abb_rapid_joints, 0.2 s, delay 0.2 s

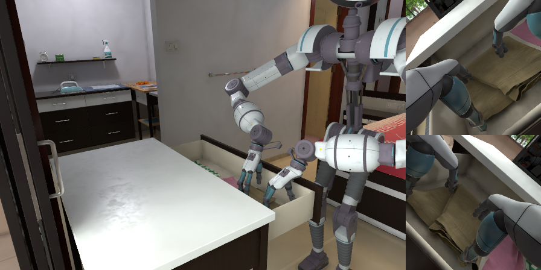R joints 60 48 -91 112 17 -56 71, 544 -112 747, -4 0 -100, 97 26 -4, 100, tips 21 -3 153, 30 118 155, 5 118 155. L joints 48 40 -76 110 14 -65 66, 548 62 742, -5 0 -100, -98 18 5, 115, tips 21 10 153, 30 -126 155, 6 -126 155. Torso joints 547. Base. Camera 1387 784 1394, -51 -80 -30, -84 55 -3
T_ROB_R: MoveAbsJ [60.1,47.8,-90.9,111.7,16.7,-55.9,71.1], vmax, fine, tool0;
T_ROB_R: g_MoveTo 100.1;
T_ROB_R: Set_thumb [21.2,-2.6,153.5];
T_ROB_R: Set_index [30.1,117.6,154.8];
T_ROB_R: Set_middle [5.3,118.2,154.7];
T_ROB_L: MoveAbsJ [48.4,40.3,-76.3,109.7,14.3,-65.3,66.5], vmax, fine, tool0;
T_ROB_L: g_MoveTo 115.1;
T_ROB_L: Set_thumb [20.9,9.7,153.0];
T_ROB_L: Set_index [30.1,-125.8,154.6];
T_ROB_L: Set_middle [5.7,-125.8,154.7];
Set_torso [547.4];
Set_base [0.0,0.0,0.0];

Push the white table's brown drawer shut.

T_ROB_R: MoveAbsJ [62.4,49.1,-91.4,114.2,18.6,-57.2,70.9], vmax, fine, tool0;
T_ROB_R: g_MoveTo 100.0;
T_ROB_R: Set_thumb [21.3,-2.1,153.5];
T_ROB_R: Set_index [30.0,117.6,154.7];
T_ROB_R: Set_middle [5.4,117.8,154.7];
T_ROB_L: MoveAbsJ [49.4,41.0,-75.4,112.2,15.5,-67.5,66.0], vmax, fine, tool0;
T_ROB_L: g_MoveTo 114.6;
T_ROB_L: Set_thumb [21.0,9.7,153.2];
T_ROB_L: Set_index [30.0,-125.7,154.7];
T_ROB_L: Set_middle [5.8,-126.1,154.7];
Set_base [-0.2,0.1,0.0];
